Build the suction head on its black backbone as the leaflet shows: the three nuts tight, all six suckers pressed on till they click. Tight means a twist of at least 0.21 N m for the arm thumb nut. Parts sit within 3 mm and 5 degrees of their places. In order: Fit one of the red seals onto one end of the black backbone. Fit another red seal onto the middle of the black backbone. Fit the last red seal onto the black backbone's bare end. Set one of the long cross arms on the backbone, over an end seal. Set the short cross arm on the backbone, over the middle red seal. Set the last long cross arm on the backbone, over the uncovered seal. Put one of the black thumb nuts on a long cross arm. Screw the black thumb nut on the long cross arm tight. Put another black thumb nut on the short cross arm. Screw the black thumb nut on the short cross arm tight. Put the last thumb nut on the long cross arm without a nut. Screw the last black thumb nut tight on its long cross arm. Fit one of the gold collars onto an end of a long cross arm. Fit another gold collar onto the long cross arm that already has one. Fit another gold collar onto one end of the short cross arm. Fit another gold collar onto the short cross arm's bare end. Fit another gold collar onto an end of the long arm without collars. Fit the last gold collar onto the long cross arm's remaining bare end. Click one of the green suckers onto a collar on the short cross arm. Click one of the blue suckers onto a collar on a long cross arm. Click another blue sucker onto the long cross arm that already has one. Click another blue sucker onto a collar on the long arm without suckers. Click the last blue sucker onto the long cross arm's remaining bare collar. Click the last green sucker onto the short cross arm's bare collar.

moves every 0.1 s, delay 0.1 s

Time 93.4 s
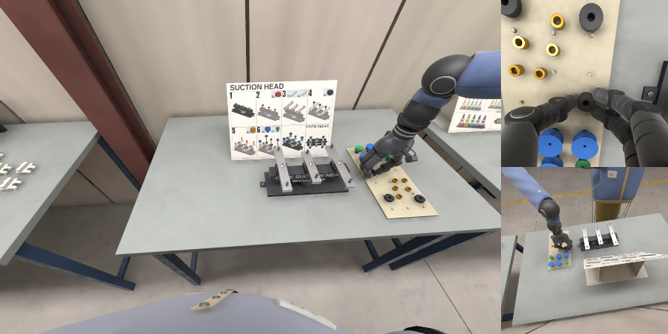C548 R620635367500600500400500493021t500477677i515521678m485520678e681510287

Rt500507497i500494498m500494498
R499496499t500507498
R499492499
R498485499500498500500m500494498
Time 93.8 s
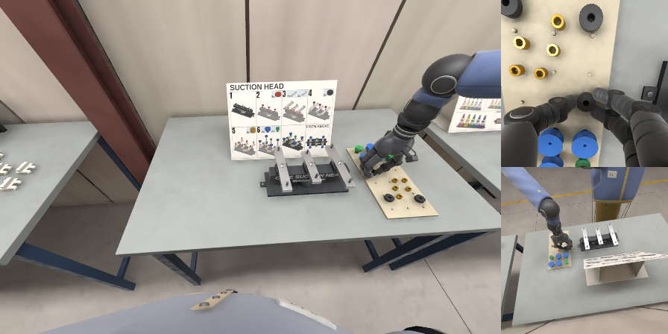C548 R620633367500600500400500493020t500478676i515520678m485520678e681510287

R498479499500495500500
R496469499500488500500t500508497i500494498
R492457499500476500500m500493498e495479493
R486452498499466499500i500493498e492473496
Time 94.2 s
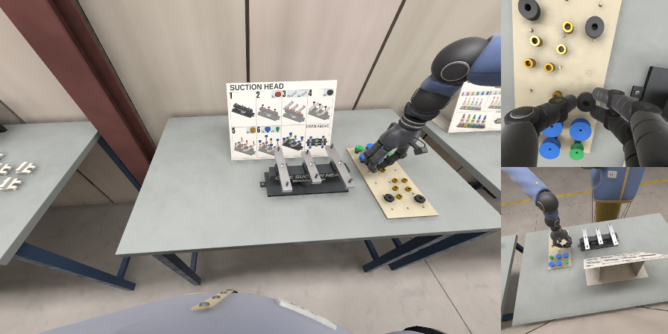C548 R618621367500600501403500474020t500478676i515521678m485520678e680504284

R477454497499461499500t500509497i500492498m500492498e489473500
R470462496499460500500e487477505
R465470496499459500500e486479509
R463478496499459500500e485481512
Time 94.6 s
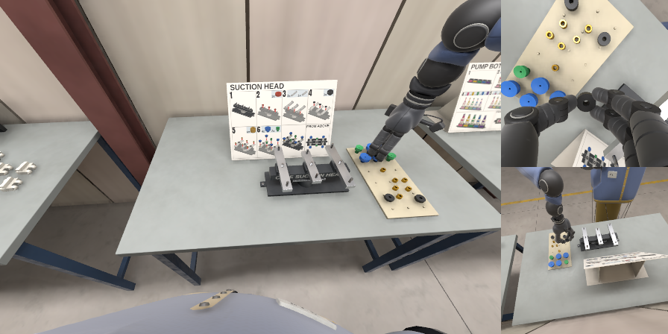C548 R607605366500600501434501425019t500478676i515520678m485519678e675493285

R461485495499459500500e484483515
R461489495499460500500e484486516
R460493495500460501500e483487516
R461496496500460501500
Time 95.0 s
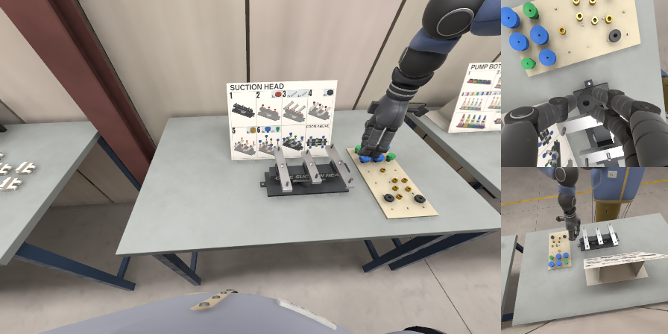C548 R591601364500600500487500401019t500478676i515520678m485519678e667485292

R461498495499459501500
R460499495499459501500e482491519
R461500495500460500500e480490519
R460499495500460500500e480490519
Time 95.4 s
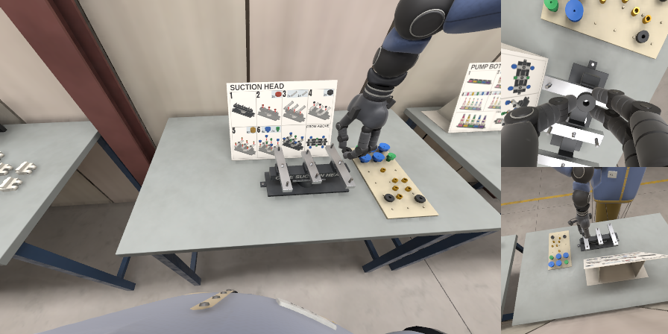C548 R575601362500600500545500411019t500478676i515520678m485519678e657480301

R460499495500460501500e479492519
R459500495499459501500e478492520
R459500494499459501500e476492520
R456500495500460501500e473492521
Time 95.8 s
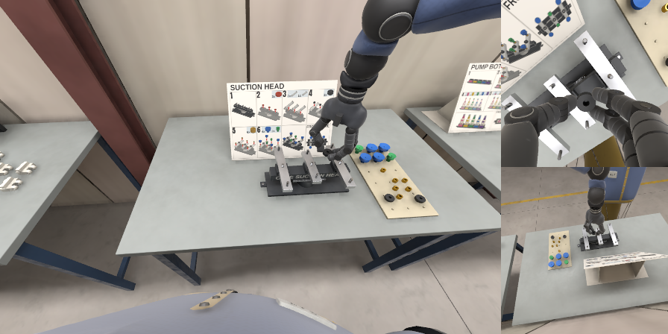C548 R559601360500600500588499452019t500478676i515520678m485519678e646474310

R455500495500460501500e471493522
R452501494500460501500e467493524
R449502494500461501500e464493525
R452503494500466501500
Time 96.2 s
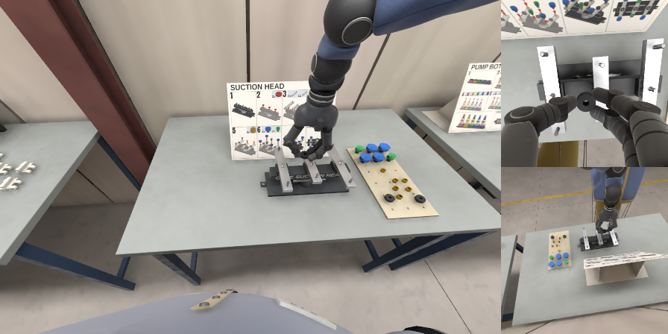C548 R539602357500600500600500508019t500478676i515520678m485519678e630470320

R462506495500475500500
R476505497500486501500
R490503498500494501500
hold
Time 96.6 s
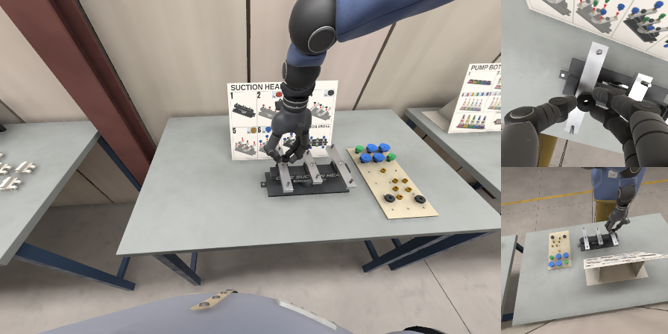C548 R528604356500600500594500533019t500478676i515520678m485519678e621470326

hold
hold
R498499499
R497501499
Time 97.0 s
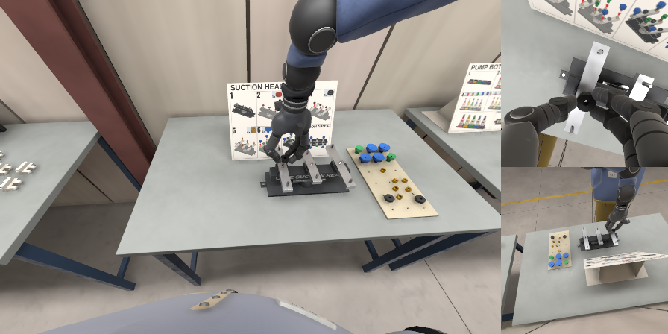C548 R528604356500600500594500533019t500478676i515520678m485519678e621470326

R497502498
R498502498
R499502499
R499503499
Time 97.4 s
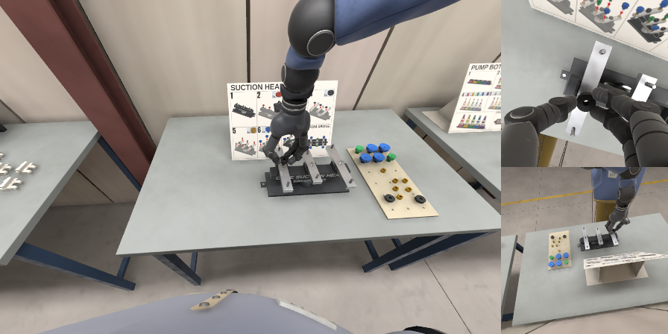C548 R528606356500600500594500533019t500478676i515520678m485519678e621471327

R498504499
R498504499
R499504499
R499505499
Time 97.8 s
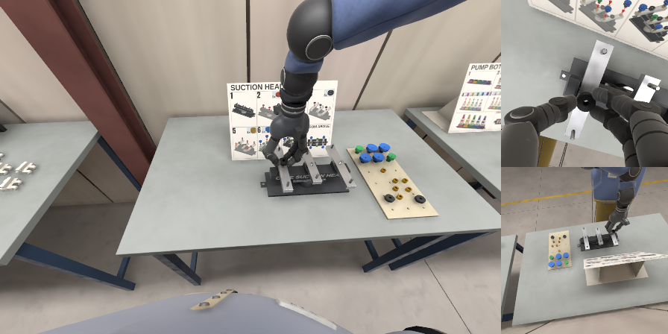C548 R528608356500600500594500533019t500478676i515520678m485519678e621472328

R499505499
R499504499
R499502499
hold
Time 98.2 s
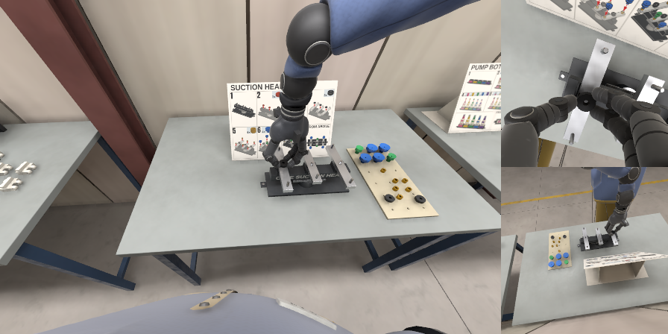C548 R528610356500600500594500533019t500478676i515520678m485519678e621473329

hold
R499499499500520500500e502503500
R499498500500540500500
R499497500500549500500e505508502
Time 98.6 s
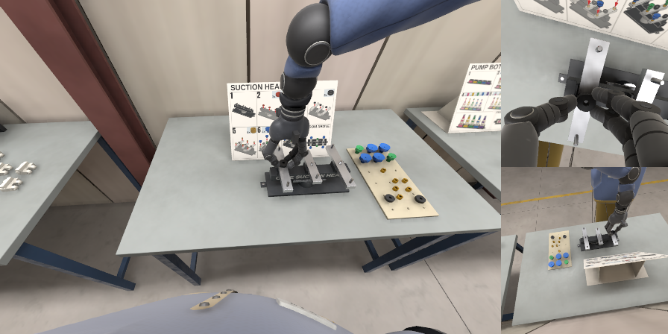C548 R528610356500600500600500506019t500478676i515520678m485519678e621474329

R499498500501549500500
R499498500501549500500e505508502
R499498499500550500500
R499498499500550500500e505508503
